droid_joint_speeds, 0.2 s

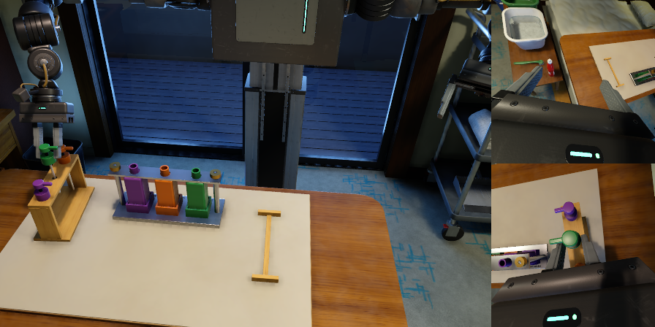R joints 111 81 -121 112 -48 -13 -71, 514 -508 200, 54 7 -84, 12 -99 0, 31. L joints 58 93 -45 129 -50 -1 -75, 480 428 347, 69 -34 -64, -42 -91 3, 110. Torso joints 784. Base. Camera 1289 56 820, -79 -9 -61, -12 99 1

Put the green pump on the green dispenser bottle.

[0.27, 0.02, 0.26, 0.08, -0.51, 0.16, 0.17, 0.81, 0.00, 0.00, 0.00, 0.00, 0.00, 0.00, 0.00, 0.00, 0.000, 0.000, 0.000, 0.00]
